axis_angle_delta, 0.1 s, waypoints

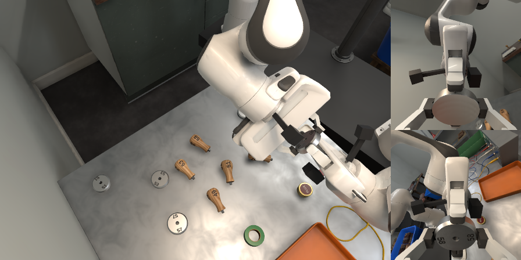R 471 134 261, -21 88 -43, 78 -12 -62, 57. L 470 143 255, 20 -88 44, -59 -46 -66, 57. Camera 823 163 796, -33 -34 -88, -71 70 0

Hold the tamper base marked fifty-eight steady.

right position: 0.0 0.0 0.0; rotation: -0.72 0.61 -0.32 0.4; gripper: 4.7
left position: 0.0 0.0 0.0; rotation: -0.35 -0.37 0.86 0.2; gripper: 3.6
